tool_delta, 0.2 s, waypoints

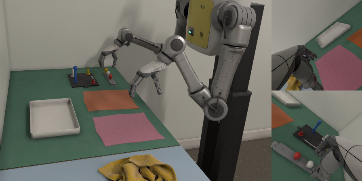R -143 604 1892, 0 100 0, -95 0 -32, 46, tips 13 19 134, 25 82 136, 7 82 135, -11 82 131. L 67 488 1199, 0 100 0, 95 0 31, 104, tips 9 10 133, 25 -112 135, 6 -113 135, -11 -113 131. Base. Camera 1477, 2 37 93, 100 -5 0

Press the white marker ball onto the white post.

R500500504500500500499t500501500i500499499m500499500r500499500 L500500500500500500500 B500500500
